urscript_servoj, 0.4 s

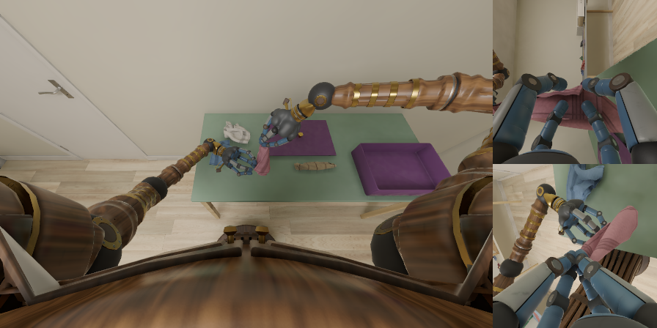R joints 57 94 -109 127 99 -40 -162, 532 -78 1194, 0 57 -82, -74 -55 -39, 2, tips 0 -7 182, 10 2 184, -3 15 183, -8 3 183. L joints 39 34 -84 60 126 -93 -67, 500 -29 986, -52 -85 0, -60 37 -71, 42, tips 0 31 179, 31 0 179, 0 -30 179, -31 0 178. Torso joints 561. Base. Head 0 62. Camera 102 -1 1786, 46 0 -89, 0 -100 0
servoj([0.9941, 1.6426, -1.8972, 2.2137, 1.7261, -0.7060, -2.8225]) # right
rq_move(253) # right
set_thumb([0.000, -0.007, 0.182]) # right
set_index([0.010, 0.002, 0.184]) # right
set_middle([-0.003, 0.015, 0.183]) # right
set_ring([-0.008, 0.003, 0.183]) # right
servoj([0.6767, 0.5933, -1.4600, 1.0424, 2.1906, -1.6192, -1.1611]) # left
rq_move(201) # left
set_thumb([0.000, 0.031, 0.179]) # left
set_index([0.031, 0.000, 0.179]) # left
set_middle([0.000, -0.030, 0.179]) # left
set_ring([-0.031, 0.000, 0.178]) # left
set_torso([0.561])
set_base([0.000, 0.000, 0.0000])
set_head([-0.0004, 1.0833])

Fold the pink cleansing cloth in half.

servoj([0.9940, 1.6424, -1.8970, 2.2133, 1.7267, -0.7065, -2.8236]) # right
rq_move(255) # right
set_thumb([0.000, 0.020, 0.165]) # right
set_index([-0.031, 0.000, 0.157]) # right
set_middle([0.000, -0.024, 0.156]) # right
set_ring([0.032, 0.000, 0.156]) # right
servoj([0.6787, 0.5713, -1.4628, 1.0731, 2.1728, -1.5941, -1.1458]) # left
set_thumb([0.000, 0.032, 0.179]) # left
set_head([0.0016, 1.0833])
